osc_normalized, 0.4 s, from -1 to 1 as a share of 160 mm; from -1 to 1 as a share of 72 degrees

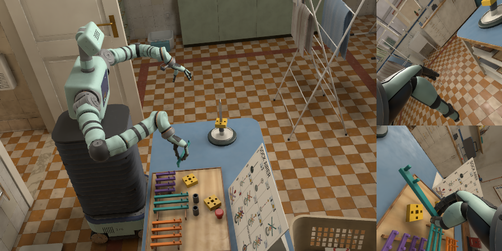R 488 -437 146, -10 -27 -96, 93 -38 1, 7, tips 13 29 104, 21 49 105, 6 49 105. L 505 241 150, 0 0 -100, -100 0 0, 81, tips 13 10 103, 18 -89 104, 3 -90 105. Base. Camera 600 -1639 1256, -4 79 -61, 99 -3 -10

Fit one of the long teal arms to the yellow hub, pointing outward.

[0.259, 0.572, 0.048, 0.003, -0.003, 0.439, 1.00, 0.000, 0.000, 0.000, 0.000, 0.000, 0.000, 0.000, 0.000, 0.000, 0.001, 0.002, -0.001, 0.000, 0.000, 0.000, -1.00, 0.000, 0.000, 0.000, 0.000, 0.000, 0.000, 0.000, 0.000, 0.000, 0.000, 0.000, 0.000]
